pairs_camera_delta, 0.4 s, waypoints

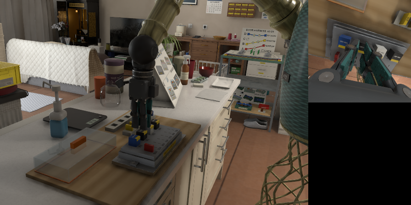R -41 63 904, -4 95 32, 42 -28 86, 14. Base. Camera 472, 4 -95 -32

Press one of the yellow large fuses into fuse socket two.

position x=-46 y=-25 z=+123 rotation rx=+0.2 ry=+0.0 rz=+0.0 | base forward=+0 left=+0 turn_left=+0.0
